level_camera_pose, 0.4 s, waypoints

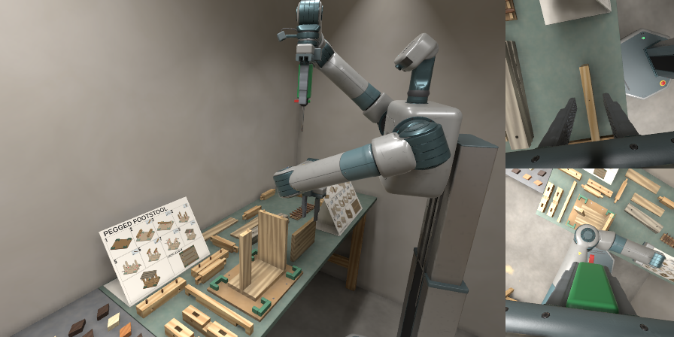R 170 75 986, -1 100 -1, 30 1 95, 42. L 285 653 1274, 1 100 0, 79 -1 -61, 50. Base. Camera 823, 0 31 95, 100 -1 0
R543519497499600499530501595042 L571663569501600500579499439050 B500500500

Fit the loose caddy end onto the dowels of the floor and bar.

R543519497499600499530501595032 L571692569500600500580500440050
